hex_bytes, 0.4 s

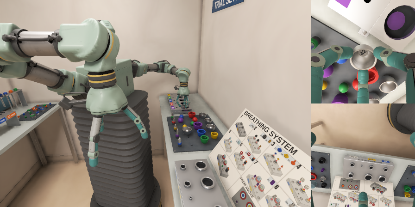R -124 246 355, 0 100 0, 31 0 95, 142, tips 0 -82 147, 71 41 147, -71 41 147. L 186 499 1125, 0 100 0, 43 0 90, 36, tips 0 26 146, 22 -13 146, -23 -13 146. Base. Camera 583, -2 39 92, 100 5 0

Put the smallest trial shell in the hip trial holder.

8018057FE8008008000008008008008008008008008008009C8C648107EE80071FD92800800800800800800800800800800800800
